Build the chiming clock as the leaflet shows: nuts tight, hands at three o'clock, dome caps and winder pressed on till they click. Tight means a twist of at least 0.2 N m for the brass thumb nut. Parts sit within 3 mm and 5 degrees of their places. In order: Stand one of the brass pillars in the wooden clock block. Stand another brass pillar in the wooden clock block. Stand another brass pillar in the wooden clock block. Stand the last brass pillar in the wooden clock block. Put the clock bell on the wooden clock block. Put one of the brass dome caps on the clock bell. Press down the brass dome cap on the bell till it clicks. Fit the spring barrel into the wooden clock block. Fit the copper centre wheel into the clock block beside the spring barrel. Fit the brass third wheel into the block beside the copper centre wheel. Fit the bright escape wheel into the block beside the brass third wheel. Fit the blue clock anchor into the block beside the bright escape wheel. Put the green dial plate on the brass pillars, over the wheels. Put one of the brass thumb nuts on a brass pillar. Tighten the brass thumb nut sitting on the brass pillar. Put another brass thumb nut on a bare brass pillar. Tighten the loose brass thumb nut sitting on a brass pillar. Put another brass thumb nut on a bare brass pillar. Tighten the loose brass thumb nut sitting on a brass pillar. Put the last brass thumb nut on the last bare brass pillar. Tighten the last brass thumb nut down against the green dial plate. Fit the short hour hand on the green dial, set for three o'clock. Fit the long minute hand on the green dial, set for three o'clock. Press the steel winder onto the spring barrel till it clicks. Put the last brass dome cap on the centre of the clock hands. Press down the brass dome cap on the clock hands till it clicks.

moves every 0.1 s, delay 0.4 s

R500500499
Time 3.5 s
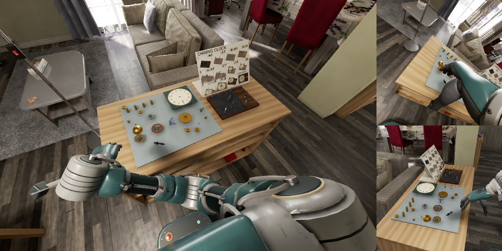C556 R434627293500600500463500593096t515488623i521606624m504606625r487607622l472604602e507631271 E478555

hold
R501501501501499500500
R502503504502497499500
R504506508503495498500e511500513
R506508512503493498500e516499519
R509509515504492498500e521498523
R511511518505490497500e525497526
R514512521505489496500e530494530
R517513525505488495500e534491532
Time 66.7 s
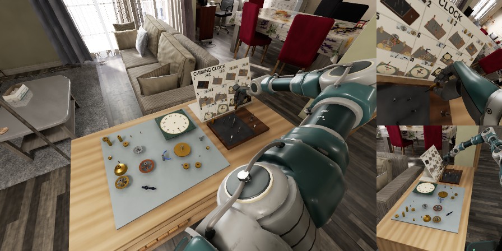C548 R571633413495600507494493600007t515535624i523557626m506557625r490543556l478541551e588547314 E451547

R498522498t500508498i499495498
R499520498
R498515498
R498507498
hold
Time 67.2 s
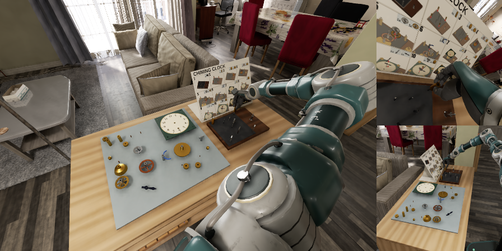C548 R571640413494600506494493600007t515535624i523557626m506557625r490543556l478541551e587550317 E451547

hold
Rt500504499i500498499m500498499
Rt500501500i500499500m500499500
Rt500499500i500501500m500501500
Rt500498500i500502500m500502500
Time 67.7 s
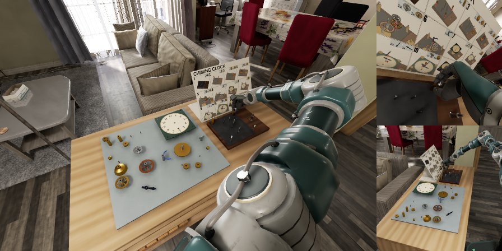C548 R571647414495600507494493600007t514535624i523557625m506557625r490543556l478541551e585553319 E451547

Rt500498500i500502500m500503500
Rt500497500i500503500m500503500
Rt500494500i500507500m500507500r500500503l501499503
Rr500499504
Rt501497500r500498507l501498506
hold
Rr500501503l500500503
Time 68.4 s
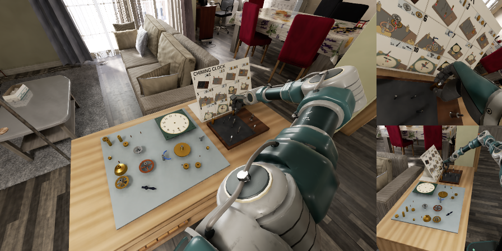C548 R571647414495600506494493600013t514532625i524560626m506561625r490543556l478541551e585553319 E451547

Rr500500502l500500502
Rr500500502l500500502
hold
Rr500499501
Rr500499501
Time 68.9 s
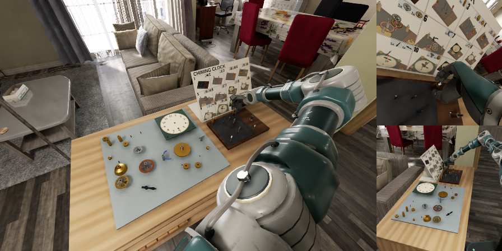C548 R571647414495600506494493600024t515527625i524566626m506566625r490541563l479539557e585553319 E451547

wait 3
R497499497
hold
hold
R498498498
hold
R498496498
R498487498
